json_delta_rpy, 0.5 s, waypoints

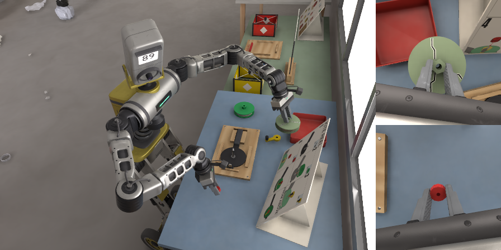R 411 -151 81, 33 7 -94, 48 -87 11, 26. L 562 304 139, 37 -9 -93, -22 -97 1, 22. Base. Camera 767 -802 1118, -42 61 -67, 87 48 -11

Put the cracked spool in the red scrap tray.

{"right": {"position": {"x": -0.1, "y": -0.1, "z": -0.2}, "grip": 0.00}, "left": {"position": {"x": 78.0, "y": 91.7, "z": -26.8}, "rotation": {"roll": -0.4, "pitch": -2.0, "yaw": 14.9}, "grip": 0.00}}
